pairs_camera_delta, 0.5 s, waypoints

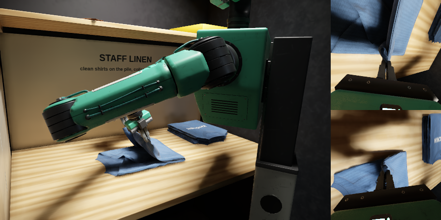R -205 82 1217, 32 81 49, 78 -52 35, 4. L -83 130 1031, 35 83 43, 76 -52 38, 4. Base. Camera 493, 4 -98 -21

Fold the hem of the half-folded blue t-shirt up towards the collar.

R: position x=-44 y=+47 z=-17 rotation rx=+2.2 ry=+0.1 rz=+0.7 grip=-2 | L: position x=-45 y=+47 z=-18 rotation rx=+0.4 ry=+0.1 rz=-0.7 grip=-2 | base forward=+0 left=+0 turn_left=+0.0
